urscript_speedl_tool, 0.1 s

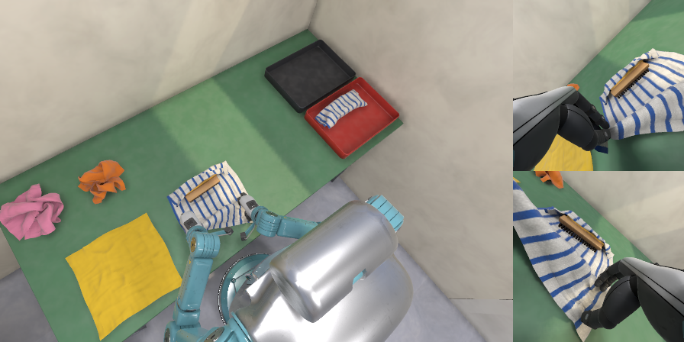R 98 1110 308, -2 100 3, -42 -3 91, 50, tips 15 14 124, 21 79 126, 4 79 125. L -89 1032 220, 0 100 0, 62 0 -78, 0, tips 15 -32 123, 21 -44 123, 4 -44 124. Base. Camera 1939, 12 91 39, 99 -13 0

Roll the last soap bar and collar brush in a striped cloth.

speedl(in_tool([0.006, -0.006, 0.040, 0.01, 0.04, 0.04]), a=5) # right
rq_move(120) # right
set_thumb([0.000, 0.000, 0.000]) # right
set_index([0.000, 0.000, 0.000]) # right
set_middle([0.000, 0.000, 0.000]) # right
speedl(in_tool([0.000, 0.000, 0.000, 0.00, 0.00, 0.00]), a=5) # left
rq_move(254) # left
set_thumb([0.000, 0.000, 0.000]) # left
set_index([0.000, 0.000, 0.000]) # left
set_middle([0.000, 0.000, 0.000]) # left
set_base([0.000, 0.000, 0.00])
